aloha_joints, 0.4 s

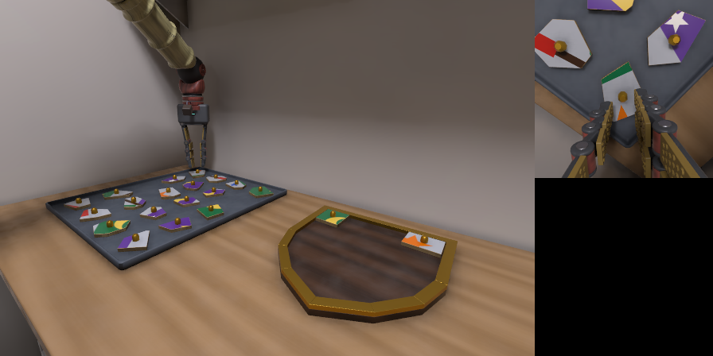R joints -7 69 11 39 0 60 -21, 848 96 54, 0 -1 -100, -46 89 0, 24. Torso joints 339. Base. Camera 127 -460 265, 88 37 -29, 39 -92 1
[-0.117, 1.208, 0.196, 0.682, -0.005, 1.051, -0.362, 0.18, 0.339, 0.000, 0.000, 0.000]

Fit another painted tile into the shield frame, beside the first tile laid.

[-0.119, 1.231, 0.192, 0.666, -0.004, 1.047, -0.361, 0.18, 0.339, 0.000, 0.000, 0.000]
